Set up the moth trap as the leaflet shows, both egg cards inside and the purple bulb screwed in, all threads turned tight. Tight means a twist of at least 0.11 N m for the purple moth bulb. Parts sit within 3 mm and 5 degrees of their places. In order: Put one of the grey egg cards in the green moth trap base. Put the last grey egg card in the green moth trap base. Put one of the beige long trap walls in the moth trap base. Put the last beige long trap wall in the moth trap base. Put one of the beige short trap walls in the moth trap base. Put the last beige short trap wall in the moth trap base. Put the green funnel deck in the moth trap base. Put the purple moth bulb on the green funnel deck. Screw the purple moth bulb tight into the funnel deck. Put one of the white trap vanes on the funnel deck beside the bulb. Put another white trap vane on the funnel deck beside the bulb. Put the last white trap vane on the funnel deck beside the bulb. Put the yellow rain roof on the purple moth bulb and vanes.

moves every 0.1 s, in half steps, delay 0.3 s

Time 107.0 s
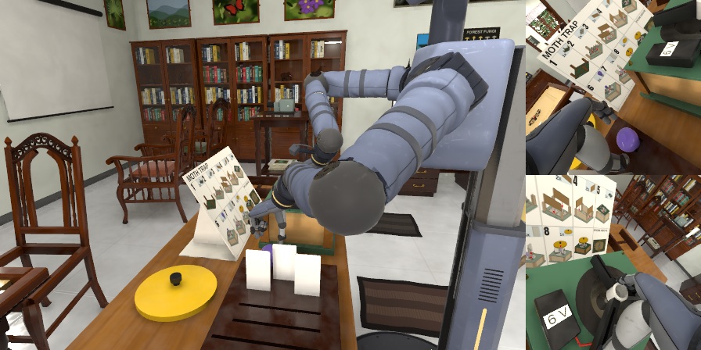C517 R532592493495600499470499595096t515481620i521611622m504609625r488616616l472602604e547506537 L501603439500600500575500434060t514490625i524416625m506416626r490460566l479461560e525537343

Rt499500500i500500501m500500501r499500500l500501500 L501524498
Rt500498499i500501499m500501499r500502499 L503538499
R502498501t500497498i500501499m500502498r500503498l500502499 L500542500t501497500i500504500m500505500
R502500501498500499500t500496497i500504497m501503497r500503497l500503498 L500536500t501496500i500505500
R501500498t498496496i500506495m500510493r500507494l501507495 L500524500t500495500i500505500m500505500
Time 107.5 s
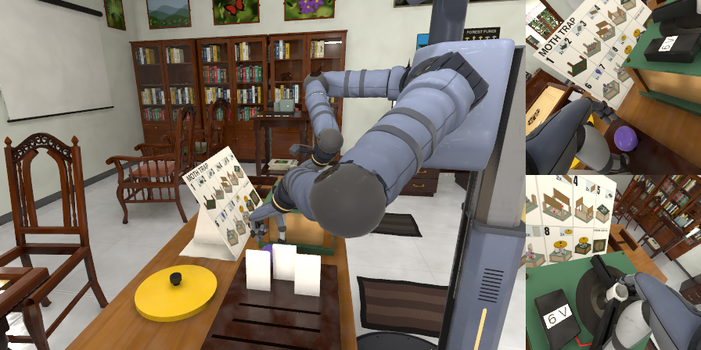C517 R532592492495600499470499595096t515480619i521614621m503611625r488617616l472602604e547506537 L501606439500600500575500434060t514490625i524416625m506416626r490460566l479461560e525538344

R501492498t501493495i499509492m500510493r500507494l501511492 Li500505500m500506500
R500480500t498497497i499506493m500507494r500503498 L500502500t500496500i500505500m500506500
R502462501t501499499i500502497r500498502 Lt500496500i500505500m500506500
R502450501t500501500l499505496 Lt500496500i500505500m500506500
R500458500i500499501l499504496 Lt500495500i500505500m500506500
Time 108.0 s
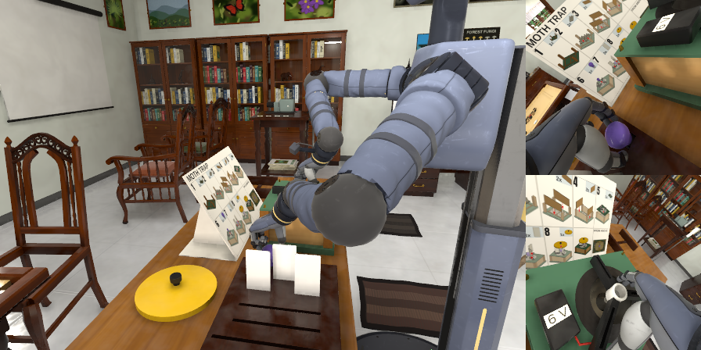C517 R532590492496600499470500595096t515472614i521621615m504620617r488625609l473610598e547506538 L501613439500600500575500434047t515485625i524423625m506424626r490460566l479461560e526542345

R500470500 Lt500499500i500505500m500501500
R500484500 Li500501500m500502499
Ri500500501 Lt500494499i500502500m500504499r500500499l500500499
Lt501488498i499503499m500505498r500500497l501499498
Lt501486497i499505499m500506498l501500497
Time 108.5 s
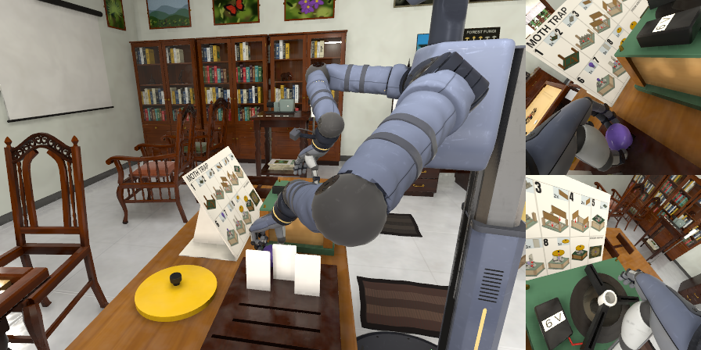C517 R533580492495600499470500595096t514473614i521621614m504622616r488622612l472616594e549499539 L501613439500600500575500434039t515483625i524429626m506429626r490460566l479461560e526542345

Li499506499r500500497l501499497
Li500507499m500508498r500500497
R501500503 L500498500r500500497l500500498
R506498515 L500488500r500500497l500500498
R509494533 L502474501
